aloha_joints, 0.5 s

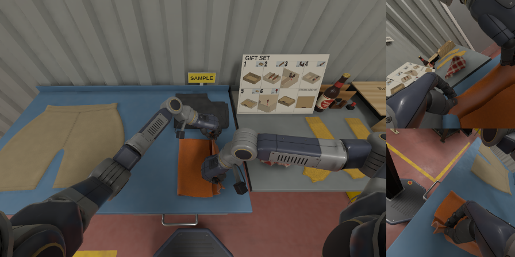R joints 44 72 -111 112 70 -59 -17, 328 -88 903, 0 -29 -96, 2 96 -29, 0, tips 15 37 125, 21 50 126, 7 51 125, -13 47 122, -28 49 109. L joints 4 44 -42 56 78 -67 -72, 520 -89 907, 0 -30 -95, 1 95 -30, 0, tips 18 -39 124, 22 -53 126, 8 -51 126, -12 -47 121, -28 -49 109. Torso joints 655. Base. Head 0 53. Camera 109 -1 1508, 60 0 -80, 0 -100 0
[0.069, 0.770, -0.735, 0.970, 1.360, -1.173, -1.249, 0.00, 0.018, -0.039, 0.124, 0.022, -0.053, 0.126, 0.008, -0.051, 0.126, -0.012, -0.047, 0.121, -0.028, -0.049, 0.109, 0.775, 1.248, -1.942, 1.956, 1.217, -1.035, -0.302, 0.00, 0.015, 0.037, 0.125, 0.021, 0.050, 0.126, 0.007, 0.051, 0.125, -0.013, 0.047, 0.122, -0.028, 0.049, 0.109, 0.655, 0.000, 0.000, 0.000, 0.001, 0.918]

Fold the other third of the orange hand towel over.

[0.178, 0.688, -0.650, 0.944, 1.489, -1.255, -1.471, 0.00, 0.021, -0.078, 0.101, 0.018, -0.028, 0.114, 0.005, -0.039, 0.119, -0.012, -0.046, 0.121, -0.028, -0.050, 0.109, 0.461, 1.248, -1.884, 1.856, 1.170, -1.190, -0.072, 0.00, 0.020, 0.078, 0.101, 0.019, 0.027, 0.114, 0.005, 0.040, 0.119, -0.013, 0.047, 0.122, -0.028, 0.050, 0.109, 0.655, 0.000, 0.000, 0.000, 0.002, 0.917]
